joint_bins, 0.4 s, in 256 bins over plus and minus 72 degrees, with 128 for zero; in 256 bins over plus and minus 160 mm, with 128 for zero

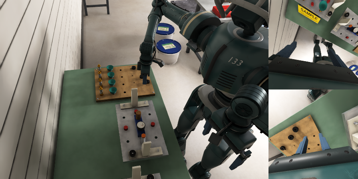R joints 55 90 -82 139 -112 72 -98, 257 -324 109, 1 0 -100, 49 87 1, 38. L joints 106 68 -77 129 -67 107 -115, 315 259 353, 0 0 -100, 0 -100 0, 110. Torso joints 487. Base. Camera 675 425 902, -30 -63 -72, -91 41 2

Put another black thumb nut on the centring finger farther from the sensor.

115 140 117 115 120 102 101 89 128 128 128 128 128 128 128 255 128 128 128 128
